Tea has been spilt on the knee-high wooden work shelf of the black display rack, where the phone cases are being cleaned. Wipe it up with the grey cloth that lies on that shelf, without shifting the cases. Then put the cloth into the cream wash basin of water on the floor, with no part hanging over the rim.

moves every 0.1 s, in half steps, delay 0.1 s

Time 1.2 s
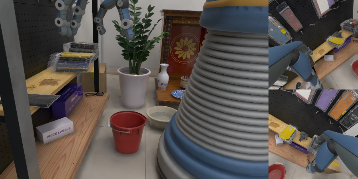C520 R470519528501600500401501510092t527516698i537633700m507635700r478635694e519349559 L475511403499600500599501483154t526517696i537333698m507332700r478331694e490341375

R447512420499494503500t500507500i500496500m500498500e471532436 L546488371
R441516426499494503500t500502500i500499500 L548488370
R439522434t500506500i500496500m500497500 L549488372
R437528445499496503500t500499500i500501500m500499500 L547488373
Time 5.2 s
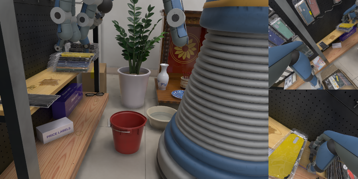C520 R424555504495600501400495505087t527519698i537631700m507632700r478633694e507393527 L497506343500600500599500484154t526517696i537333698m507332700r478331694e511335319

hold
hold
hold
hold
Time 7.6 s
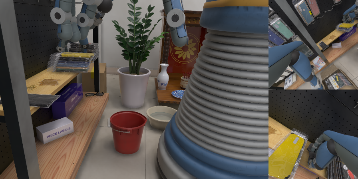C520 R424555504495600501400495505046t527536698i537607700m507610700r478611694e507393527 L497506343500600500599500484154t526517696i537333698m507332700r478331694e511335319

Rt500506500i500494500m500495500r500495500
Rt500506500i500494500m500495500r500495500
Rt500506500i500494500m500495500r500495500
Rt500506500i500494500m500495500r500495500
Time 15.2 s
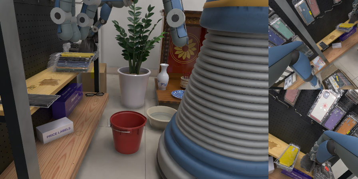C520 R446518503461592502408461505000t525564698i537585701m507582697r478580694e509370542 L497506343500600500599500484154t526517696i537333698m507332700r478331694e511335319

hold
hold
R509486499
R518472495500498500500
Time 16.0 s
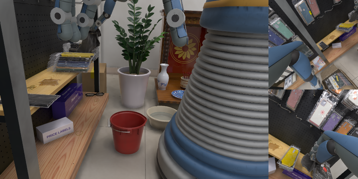C520 R451510500461592501408461502000t525564698i537585701m507582697r478580694e510364542 L497506343500600500599500484154t526517696i537333698m507332700r478331694e511335319

R536450396502492499500e497470443
R520472378502492499500e491490423
R506490368500492500500 L501496502
R502496366500492500500
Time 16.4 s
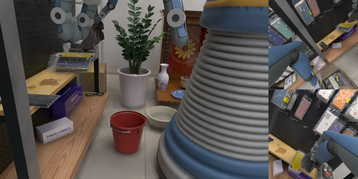C520 R457502483461592500408461498000t525564698i537585701m507582697r478580694e510357534 L497506343500600500599500484154t526517696i537333698m507332700r478331694e511335319

R499498365498490501500
R499500365498490501500
R494506368498492501500e495532425
R488514373497492499500e492554458
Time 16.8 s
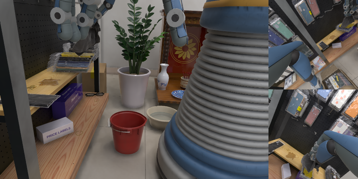C520 R456502459461592498408461494000t525564698i537585701m507582697r478580694e508359517 L497505343500600500599500484154t526517696i537333698m507332700r478331694e510335320

R471534391499494498500e490574473
R453556411499494498500e488600496
R439574442498496497500e489614502
R429586467496496498500e493612507 Le497504499
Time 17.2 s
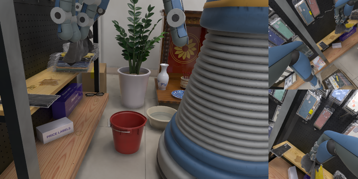C520 R451510440463593498407463490000t525564698i537585701m507582697r478580694e507369510 L497505343500600500599500484154t526517696i537333698m507332700r478331694e511335320

R425590486496498498500e499604498
R425594493496498498500
R428592491496498498500e508610497
R432590494498498497500e512618504
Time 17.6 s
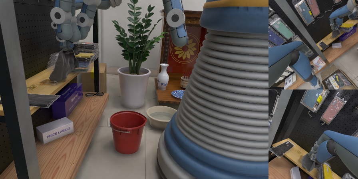C520 R438527435467594498406467490000t525564698i537585701m507582697r478580694e506386508 L497505343500600500599500484154t526517696i537333698m507332700r478331694e511335320

R441586497499500491500e515606502
R452582502499500487500
R464574504501500483500
R474568504500500481500
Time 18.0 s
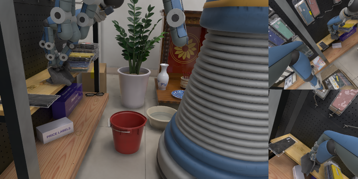C520 R428543434475597498404475490000t525564698i537585701m507582697r478580694e508403507 L497505343500600500599500484154t526517696i537333698m507332700r478331694e511335320

R480562506502500480500e519562474
R483556511500500481500e519566485
R483536522e514556503
R480516536500500500500e509540518
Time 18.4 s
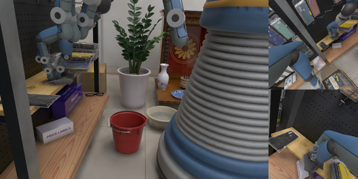C520 R425554434489599499401489489000t525565698i537585701m507582697r478580694e511412503 L497506343500600500599500484154t526517696i537333698m507332700r478331694e511335320

R474502538500500514500e508534521
R467500530498500523500
R464502514497500528500
R463502498495500529500
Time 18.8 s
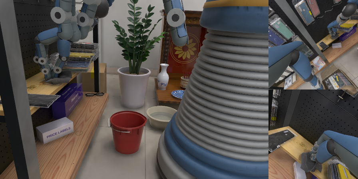C520 R420555439482598498402482489000t525565698i537585701m507582697r478580694e512416507 L497505343500600500599500484154t526517696i537333698m507332700r478331694e511334320

R473500479496500524500
R486500464
R498500456500502504500
R510500456500502496500
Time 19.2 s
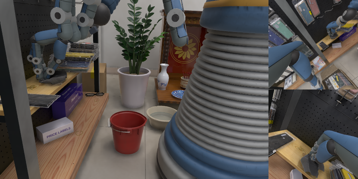C520 R414555435471596497405471489000t525565698i537585701m507582697r478580694e515423504 L497505343500600500599500484154t526517696i537333698m507332700r478331694e511335320

R522500460501500487500
R533500470502500480500e505502478
R540498477502500477500e501502494
R546498487502500477500e497498507
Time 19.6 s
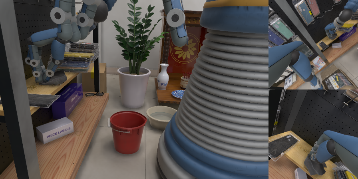C520 R418555428479598498403479490000t525565698i537585701m507582697r478580694e516423498 L497506343500600500599500484154t526517696i537333698m507332700r478331694e510335320

R548498500501500483500
R548498512500498488500
R541498526
R532498539
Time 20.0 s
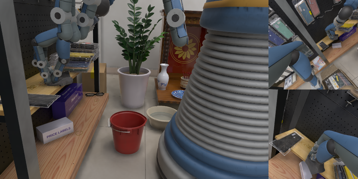C520 R426555428488599499401488489000t525565698i537585701m507582697r478580694e514420502 L497506343500600500599500484154t526517696i537333698m507332700r478331694e511334320

R518498548
R507498555
R495500555
R483498551
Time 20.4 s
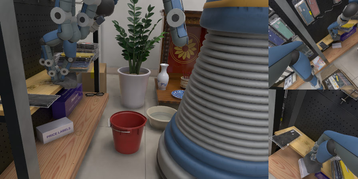C520 R429555435489599498401489489000t525565698i537585701m507582697r478580694e512417509 L497505343500600500599500484154t526517696i537333698m507332700r478331694e511334320

R471498540501500502500
R463498528500502507500
R459498514500502514500
R460498504498500523500
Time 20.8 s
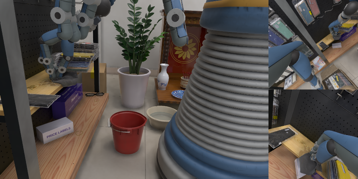C520 R424556441487599498401487489000t525565698i537585701m507582697r478580694e512417513 L497505343500600500599500484154t526517696i537333698m507332700r478331694e511335320

R462496500497500525500
R469498500498500523500
R479496501499500517500
hold
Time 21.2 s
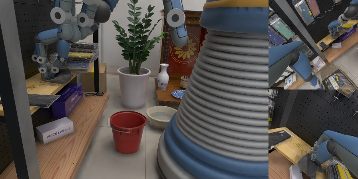C520 R416555441475597497404475489000t525565698i537585701m507582697r478580694e513422512 L497505343500600500599500484154t526517696i537333698m507332700r478331694e511335320

R501496502499500506500
hold
hold
R501498502
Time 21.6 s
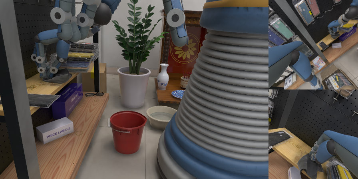C520 R416555441472596497405472489000t525565698i537585701m507582697r478580694e514424512 L497506343500600500599500484154t526517696i537333698m507332700r478331694e511335320

R496498500499500503500
R486498497499500510500
R479500490498500515500
R478500476497500518500
